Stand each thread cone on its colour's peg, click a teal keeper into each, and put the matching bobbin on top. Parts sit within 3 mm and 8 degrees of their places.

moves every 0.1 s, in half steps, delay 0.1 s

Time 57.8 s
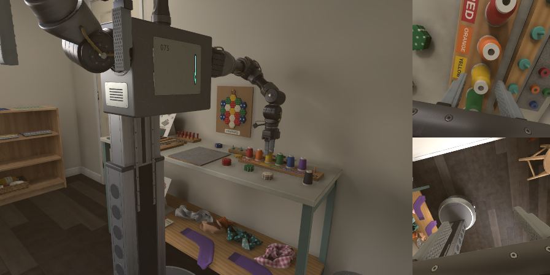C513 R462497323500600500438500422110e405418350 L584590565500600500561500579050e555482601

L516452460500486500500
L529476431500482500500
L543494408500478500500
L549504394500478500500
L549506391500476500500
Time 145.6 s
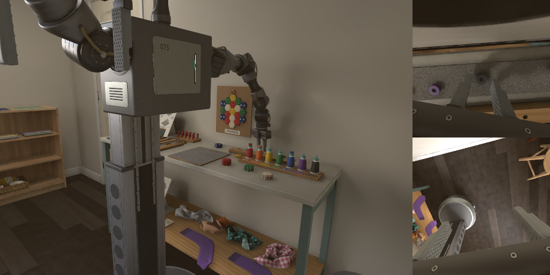C513 R462497323500600500438500422110e405418350 L585602615507600505556500417034e551477603

hold
hold
L500500500500500500482
L500500500
hold
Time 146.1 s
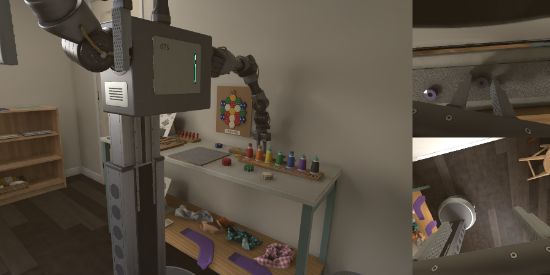C513 R462497323500600500438500422110e405418350 L585604615507600505556500417034e553479602

hold
hold
hold
L502468495500508500493
L508438485500518500500
L520420460500526500500
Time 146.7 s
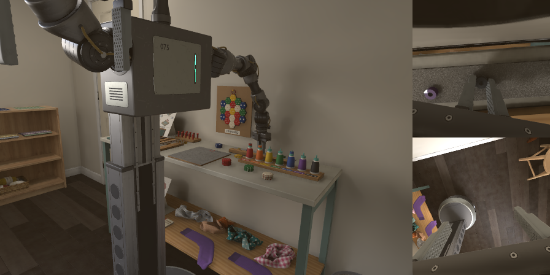C513 R462497323500600500438500422110e405418350 L586603615507600505554500416020e552478603

L532426432500532500500e476472510
L543444410500534500500
L551460399500534500500
L553476394498534501500
L553480394498534501500
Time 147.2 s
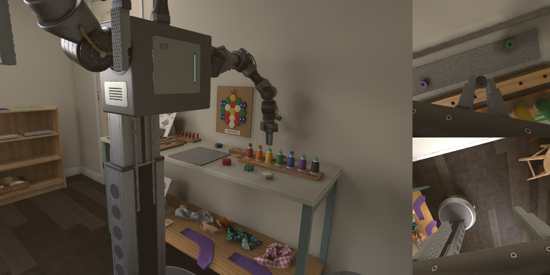C513 R462497322500600500438500422110e405418349 L594587598509600503531500405020e547471605

L553482394500534500500
L551482395500532500500
L552482392500532500500
L553482394500534500500
L553482394500534500500
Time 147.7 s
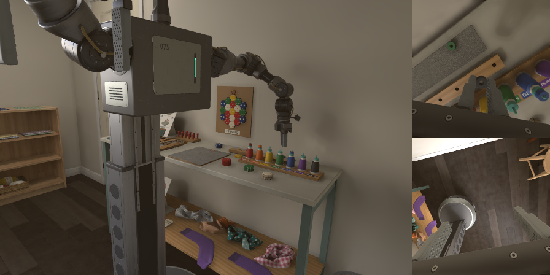C513 R462497323500600500438500422110e405418349 L607582572509600500503500400020e559477599

L555482393500534500500
L551482395500532500500
L553480394500534500500
L553482394500534500500
L550486397500532500500
